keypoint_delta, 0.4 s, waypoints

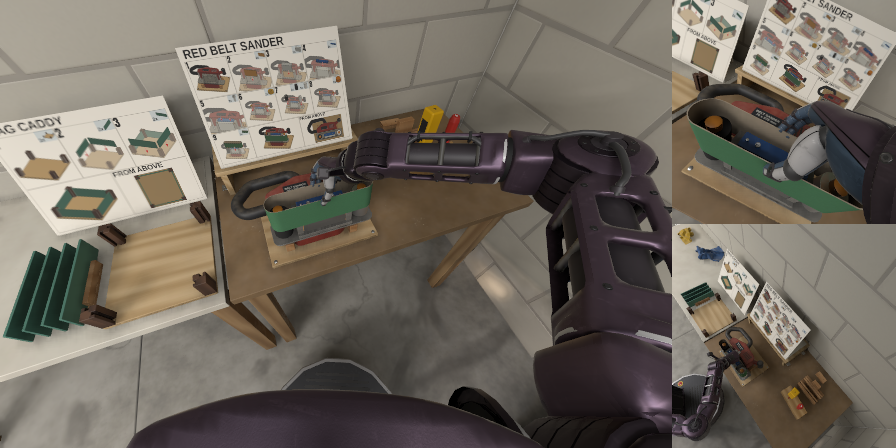R -37 434 387, -33 94 -11, -33 0 94, 47, tips 13 9 104, 20 68 105, 5 68 105, -9 36 48, -18 34 44. Base. Head 2 56. Camera 633, 0 83 56, 100 0 0

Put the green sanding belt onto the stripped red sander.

R501531500494500514504500487t501510499i500495499m500495499r500501499l500501499 B500500500
